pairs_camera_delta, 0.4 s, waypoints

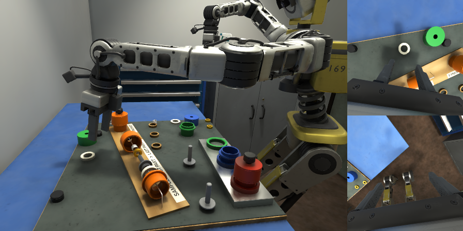R 166 -267 1073, -3 93 35, 31 -33 89, 110. L -198 41 591, -23 89 40, 24 -34 91, 50. Base. Camera 1170, 3 -93 -35

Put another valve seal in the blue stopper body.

R: position x=+0 y=+0 z=+0 rotation rx=+0.0 ry=+0.0 rz=-0.1 | L: position x=-41 y=+50 z=+21 rotation rx=+0.1 ry=+2.6 rz=+3.0 | base forward=+0 left=+0 turn_left=+0.0
